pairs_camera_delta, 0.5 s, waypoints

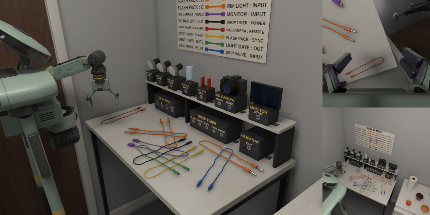R -294 -12 1331, 4 89 45, -99 11 -11, 120. Base. Camera 630, -6 -93 -37

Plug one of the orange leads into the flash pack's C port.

position x=+0 y=+0 z=+0 rotation rx=+0.0 ry=+0.1 rz=+0.0 | base forward=+30 left=-45 turn_left=+0.0
